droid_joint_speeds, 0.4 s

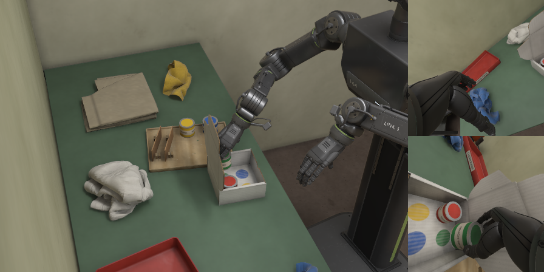R joints 21 41 -38 116 19 -71 11, 502 -193 114, 17 -29 -94, 86 51 0, 30, tips 13 13 104, 14 75 106, 6 38 53, -8 35 47, -18 35 43. L joints 119 57 -113 139 64 -74 86, 431 167 321, 0 0 -100, -100 0 0, 81, tips 13 10 103, 18 -89 104, 3 -90 105, -11 -90 102, -24 -88 86. Torso joints 802. Base. Camera 1160 945 1371, -34 -66 -67, -89 46 0

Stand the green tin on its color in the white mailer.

[-0.13, -0.08, -0.07, -0.26, -0.18, 0.30, 0.01, 0.81, 0.000, 0.000, 0.000, 0.000, 0.000, 0.000, 0.000, 0.000, 0.000, 0.000, 0.000, 0.000, 0.000, 0.000, 0.000, 0.00, 0.00, 0.00, 0.00, 0.00, 0.00, 0.00, 0.00, 0.000, 0.000, 0.000, 0.000, 0.000, 0.000, 0.000, 0.000, 0.000, 0.000, 0.000, 0.000, 0.000, 0.000, 0.000, 0.000, 0.000, 0.000, 0.000]
